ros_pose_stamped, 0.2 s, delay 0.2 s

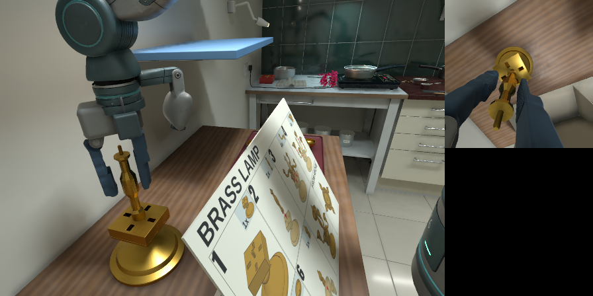R 632 324 176, 0 0 -100, -48 -88 0, 39. Base. Camera 300 524 412, 53 -72 -45, -82 -57 -5
pose: {position: {x: 0.6316, y: 0.3243, z: 0.1756}, orientation: {x: 0.969, y: -0.247, z: -0.002, w: 0.001}}
gripper: {position: 0.0391}
base: {forward: 0.0000, left: 0.0000, turn_left: 0.000}

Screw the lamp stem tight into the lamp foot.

pose: {position: {x: 0.6422, y: 0.3271, z: 0.1756}, orientation: {x: 0.998, y: 0.069, z: 0.000, w: -0.002}}
gripper: {position: 0.0001}
base: {forward: 0.0000, left: 0.0002, turn_left: 0.000}
